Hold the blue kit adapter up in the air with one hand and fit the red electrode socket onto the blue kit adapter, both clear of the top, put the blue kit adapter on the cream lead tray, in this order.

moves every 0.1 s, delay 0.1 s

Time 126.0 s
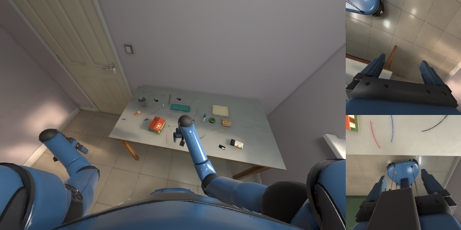C552 R517687336500600500600500502094e546651265 L343692317500600500400500498094e407640270

hold
B501500501
B503501503
R500500500 B506502506
B509502508
B512503511
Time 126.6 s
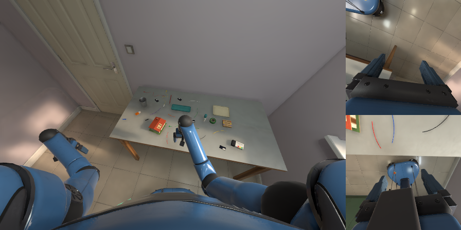C552 R517687337500600500600500502094e545651266 L342692317500600500400500498094e407640271

B515504514
B518505517
B521506519
B523507521
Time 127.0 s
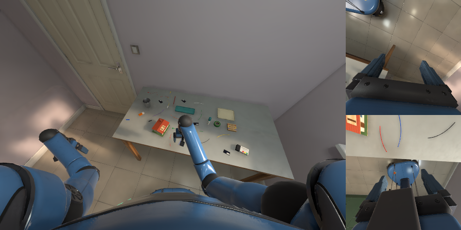C552 R517687337500600500600500502094e545651266 L343692317500600500400500498094e407640270

B525507524
B528508526
B530509528
B532509530
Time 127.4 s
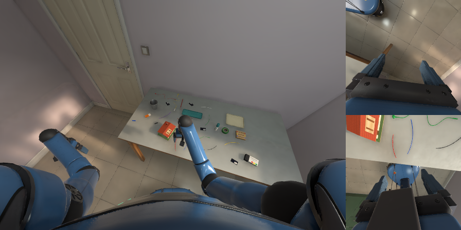C552 R517687337500600500600500502094e546651266 L343692317500600500400500498094e407640270

B533509531
B534510532
B535511534
B537511535
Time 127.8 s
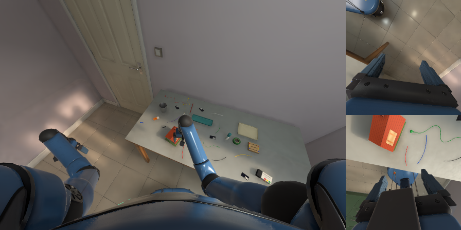C553 R517687336500600500600500502094e545651265 L343692317500600500400500498094e407640270

B538511535
B538511535
B538511536
B538511536
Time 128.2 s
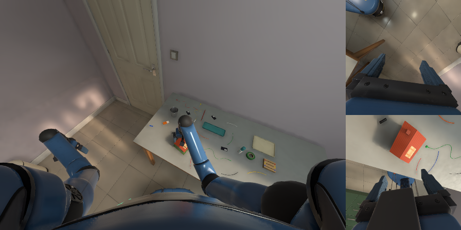C552 R517687336500600500600500502094e546651265 L343692317500600500400500498094e407640270

B538511535
B537511535
B536511535
B535511533
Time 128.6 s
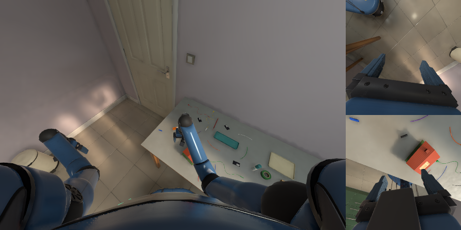C553 R517687336500600500600500502094e545651265 L343692317500600500400500498094e407640270

B535510532
B533509531
B531509530
B529509527
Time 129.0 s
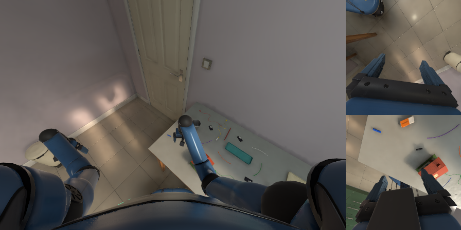C553 R517687336500600500600500502094e546651265 L343692317500600500400500498094e407640270

B528508526
B525507524
B523506522
B521506519
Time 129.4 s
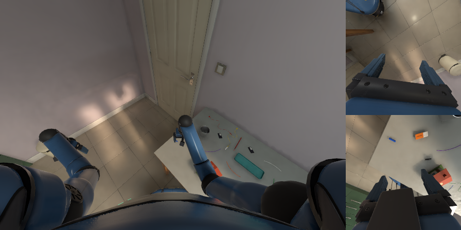C553 R517687336500600500600500502094e546651265 L343692316500600500400500498094e407640270

B518505516
B515504514
B512503512
B509502509
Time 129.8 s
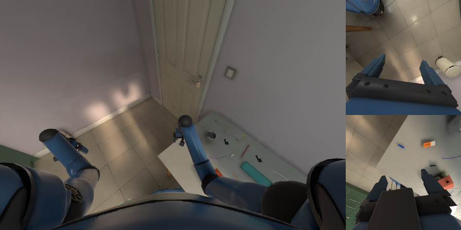C553 R517687336500600500600500502094e546651265 L343692316500600500400500498094e407640269

B506502505
hold
hold
hold
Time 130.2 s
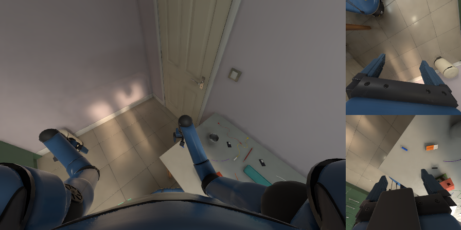C553 R517687336500600500600500502094e546651265 L343692316500600500400500498094e407640270

hold
hold
hold
R501500501500500500460 L502500501500500500460
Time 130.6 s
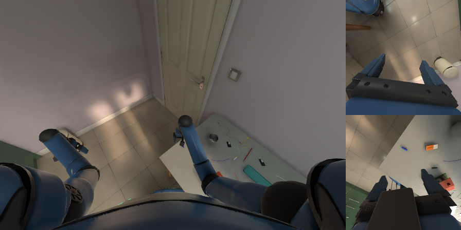C552 R517687337500600500600500502094e546651266 L343692317500600500400500498094e407640270

R506500501500499500460 L510499502500498500460
R514499502500499500460 L522499504501497500460
R525498503500498500500 L537498507501495500500
R535498505500497500500 L549497509501493500500
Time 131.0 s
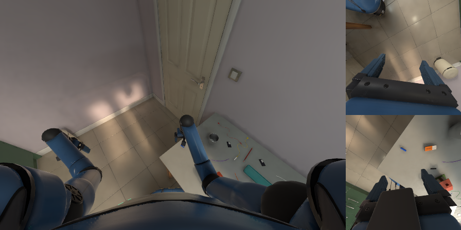C553 R520687337500600500600500503094e547651265 L348692318500600501400500496094e411642269

R541499506500496500460 L555497510501492499460
R542499507500496500460 L555498510501492499463
R541498507500496499460 L554498510501492499500
R541498507500496499500 L554498510501492499500
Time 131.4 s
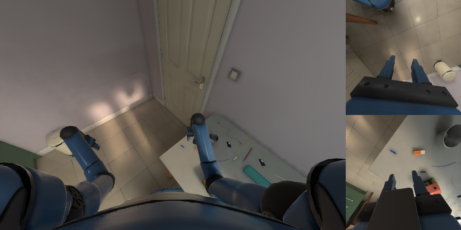C552 R536686340499600500600501508040e550651265 L370691322500600502401500484038e424648265

R542498507500496499500 L554498510502492499500
R542498507500496500500 L554498510502492499500
R542498506500495500500 L554498511501492498500
R542498506500495499500 L555497511501492498500
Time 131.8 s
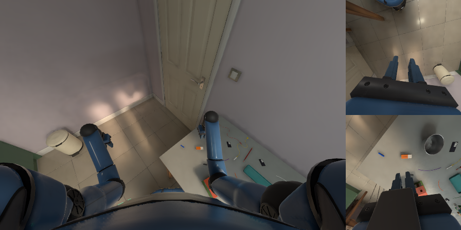C552 R555685343499600500599501515014e555651267 L394690327500600504404501472030e436652259

R542498507501496499500 L555497511501492499500
R542498507500496499500 L554498510500492499500
R542498507500496499500 L554497510500492499500
R542498508500496500500 L555497510500492499500
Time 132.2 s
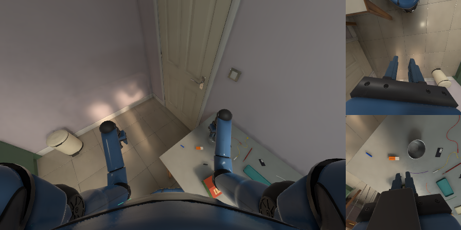C552 R573685346500600500598500522014e560650271 L418688331500600505408502461030e442653256

R542498507500496500500 L555497510500492499500
R542498507500496499500 L554497510500492498500
R542498507501496499500 L555497511500492498500
R541498507501496500500 L555497511500492499500
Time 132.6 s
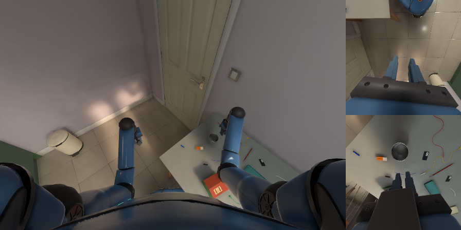C552 R592684349500600499596500528014e567647277 L442687336500600505414503449030e446653257

R541498506500496500500 L555496510500493499500
R542498506500496499500 L555496510499493499500
R542498507500496499500 L555496511499492499500
R542498507500496499500 L555496510499492499500
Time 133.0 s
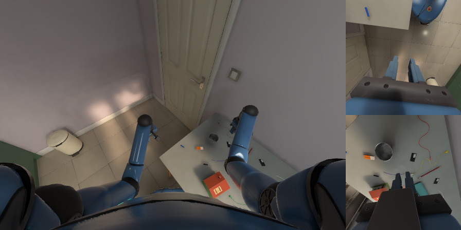C552 R611684352500600500594500534014e575642283 L466686340500600504420503440030e451651263

R542497507500496500500 L555496510499492499500
R542497507500496500500 L554495510498492499500
R542498507501496499500 L555495510498492499500
R540498506501496499500 L555495510499492500500
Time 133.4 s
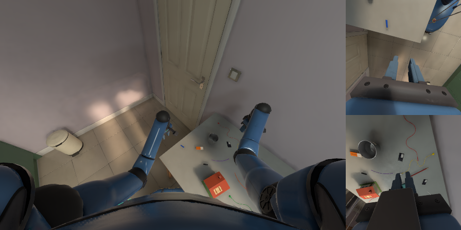C552 R629683356499600499592501540014e586635290 L490684344500600502428502430030e460648272

R536498506500496500500 L551496509499493500500
R530498505500497500500 L546496508499494499500
R521498503500498499500 L535497506500495499500
R513498501 L522497504500497500500
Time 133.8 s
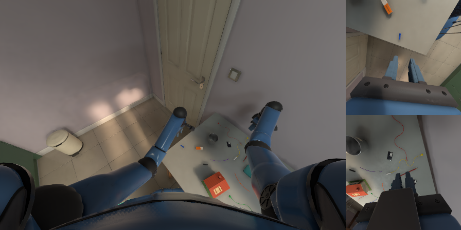C553 R645682358499600500589501545014e596625296 L512683348500600500436500423030e471641282

R505498501 L510498502
hold
L499500500500500499500
hold
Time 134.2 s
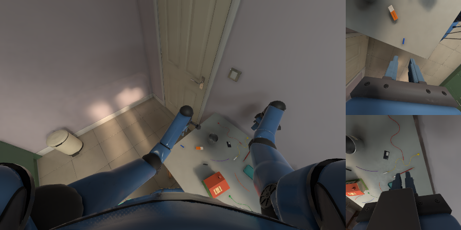C552 R649682359500600500589500546014e598622297 L518682349499600500439500421030e475638284

hold
R500503500 L500502500
R500508500e500508500 L500507499e500508500
R500513500e500516500 L500514499e500516500
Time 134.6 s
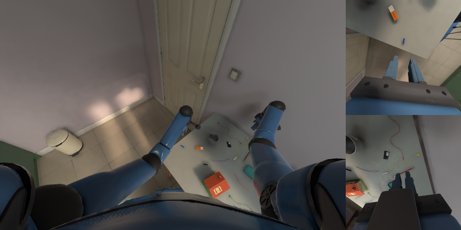C552 R649682359500600500589500546014e598622297 L518682349500600500439500421030e475638284

R500518500e500521500 L500519500e500521500
R500522500e500521500 L500522501e500521500
R500527500e500521500 L500526500e499521499
R500524500e500520500 L500524500e499521499
